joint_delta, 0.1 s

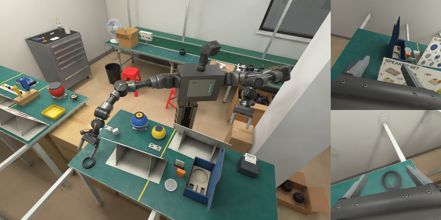R joints 100 81 -123 59 -25 -2 -69, 516 -875 133, 60 -44 -67, -60 -80 -3, 108. L joints 130 36 -106 124 -53 -12 -29, 564 123 381, 67 -38 -64, -50 -87 0, 88. Torso joints 827. Base. Camera 1194 -466 1140, -72 13 -68, 12 99 5

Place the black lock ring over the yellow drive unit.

R377487513525598441565500 L499500500500500499500501 B500500500
